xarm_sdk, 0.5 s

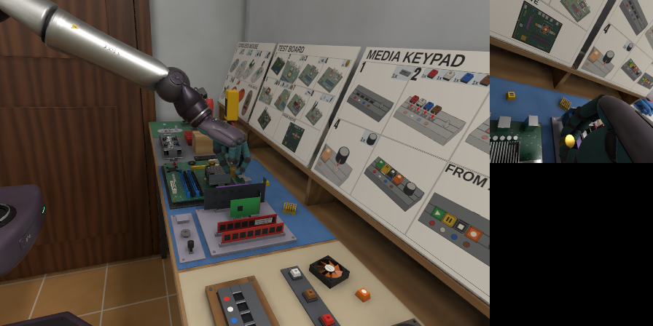R 612 -67 91, 13 -4 -99, 85 -51 13, 11, tips 15 34 124, 23 59 125, 6 60 125, -11 43 56, -22 42 51. Base. Camera 404 -673 372, 34 86 -38, 94 -34 6
arm.set_servo_cartesian([612.0, -67.1, 91.0, 172.5, -1.9, 59.3])
arm.set_gripper_position(94)
arm.move_thumb(15.1, 33.6, 123.8)
arm.move_index(23.4, 58.9, 125.1)
arm.move_middle(6.4, 59.7, 125.4)
arm.move_ring(-10.6, 42.9, 56.1)
arm.move_little(-22.1, 41.7, 51.3)
base.move(0.0, 0.0, 0.0)

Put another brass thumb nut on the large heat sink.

arm.set_servo_cartesian([598.3, -40.3, 67.9, 180.1, 1.5, 64.8])
arm.set_gripper_position(0)
arm.move_thumb(15.1, 43.6, 120.8)
arm.move_index(23.4, 53.9, 124.1)
arm.move_middle(6.4, 53.7, 122.4)
arm.move_ring(-10.8, 43.2, 56.0)
arm.move_little(-21.3, 40.8, 52.1)
base.move(0.0, 0.1, 0.0)
